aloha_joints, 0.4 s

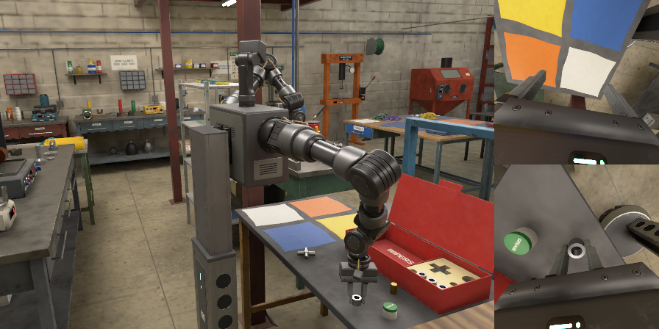R joints 62 87 -124 121 -33 -28 48, 190 -500 39, 0 0 -100, -88 48 0, 29. L joints 135 23 -146 130 -40 13 -91, 421 240 321, 0 0 -100, -100 6 0, 110. Torso joints 875. Base. Camera -575 -1353 773, 40 88 -25, 91 -42 -3
[2.353, 0.403, -2.547, 2.270, -0.695, 0.219, -1.594, 1.00, 1.085, 1.512, -2.156, 2.104, -0.577, -0.486, 0.835, 0.26, 0.875, 0.000, 0.000, 0.000]

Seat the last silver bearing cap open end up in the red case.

[2.354, 0.404, -2.547, 2.273, -0.695, 0.218, -1.594, 1.00, 1.180, 1.462, -2.051, 2.085, -0.789, -0.419, 0.958, 0.00, 0.875, 0.000, 0.000, 0.000]
